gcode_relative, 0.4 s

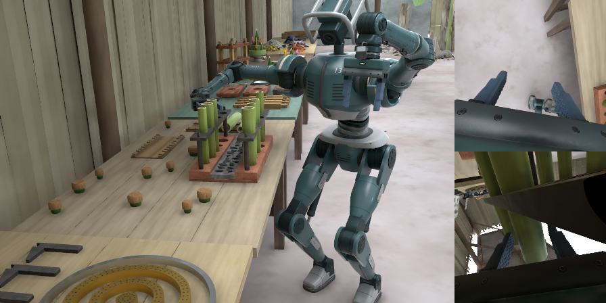R 426 -332 959, 50 87 -3, -87 50 0, 58. L 585 378 1075, 18 -1 -98, 3 -100 2, 77. Base. Camera 1745 952 1350, -70 -65 -30, -67 74 -5

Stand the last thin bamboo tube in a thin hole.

T1 G91 G1 X-12.5 Y-21.6 Z30.5 A-2.0 B1.1 C0.0 S57.8
